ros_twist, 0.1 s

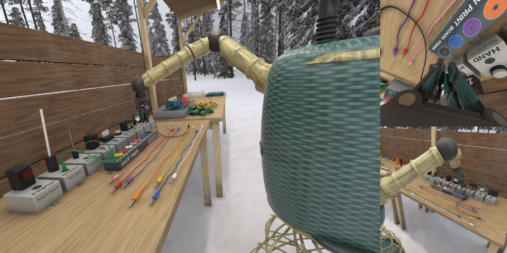R 838 -421 141, 23 -41 -88, 87 49 0, 12. Base. Camera 251 591 368, 28 -92 -26, -96 -26 -9

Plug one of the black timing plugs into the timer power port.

twist: {linear: {x: 0.002, y: 0.007, z: -0.088}, angular: {x: 0.00, y: 0.00, z: 0.00}}
gripper: {position: 0.000}
cmd_vel: {linear: {x: 0.000, y: 0.000}, angular: {z: 0.00}}
